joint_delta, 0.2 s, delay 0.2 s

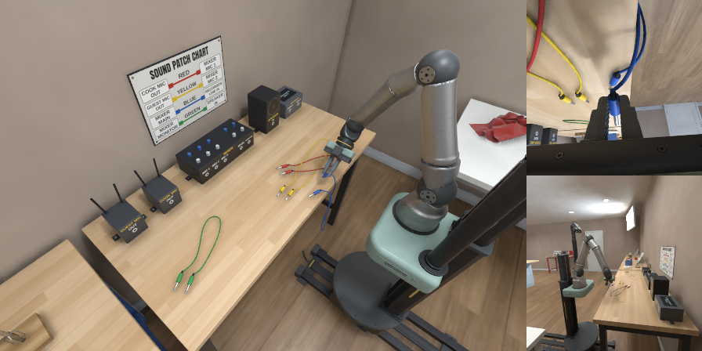R joints 11 21 -6 133 57 59 -151, 393 58 74, 1 71 -70, -100 1 0, 12. Torso joints 504. Base. Camera 130 800 878, 42 -52 -74, -77 -63 1

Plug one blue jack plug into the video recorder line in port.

R517497461446498460598488
